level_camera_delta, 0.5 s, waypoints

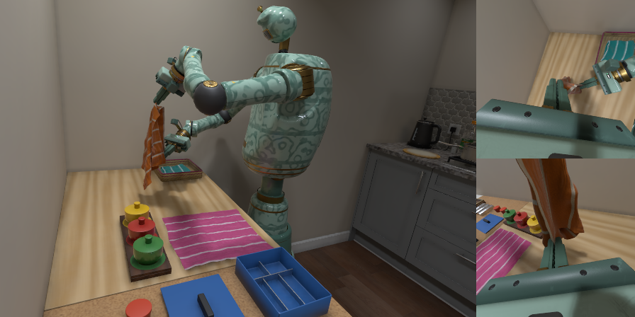R -277 354 1144, -42 43 -80, -89 -1 46, 2. L -296 125 1101, -60 77 21, 75 45 49, 2. Base. Camera 537, 3 28 96, 99 -10 0

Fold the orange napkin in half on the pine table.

R492481523513492494498 L514514486499496495503 B500500500
